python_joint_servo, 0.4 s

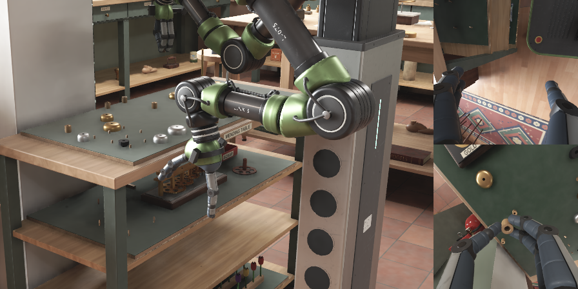R joints 6 34 98 -14 -94 -164, 662 -306 205, 0 0 -100, -89 46 0, 8, tips 0 -13 145, 12 13 147, -12 11 147. L joints -3 -51 143 0 -108 1, 176 216 -8, 39 -2 -92, -92 5 -39, 126, tips 0 75 145, 12 -74 147, -12 -74 147. Torso joints 577. Base. Camera -640 1345 565, 52 -79 -31, -83 -56 3
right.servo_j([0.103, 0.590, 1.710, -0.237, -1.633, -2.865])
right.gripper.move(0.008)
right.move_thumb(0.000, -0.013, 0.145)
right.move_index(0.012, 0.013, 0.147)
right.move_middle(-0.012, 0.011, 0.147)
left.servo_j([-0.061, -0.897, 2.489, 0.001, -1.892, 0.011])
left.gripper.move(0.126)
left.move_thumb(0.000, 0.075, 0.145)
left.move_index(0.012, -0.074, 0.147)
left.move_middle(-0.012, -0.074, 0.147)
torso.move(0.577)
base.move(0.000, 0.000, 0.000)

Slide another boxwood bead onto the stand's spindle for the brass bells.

right.servo_j([0.100, 0.589, 1.713, -0.240, -1.635, -2.864])
right.gripper.move(0.000)
right.move_thumb(0.000, -0.008, 0.143)
right.move_index(0.012, 0.007, 0.145)
right.move_middle(-0.012, 0.007, 0.146)
left.servo_j([-0.047, -0.898, 2.488, -0.002, -1.889, -0.003])
base.move(0.001, -0.113, 0.001)
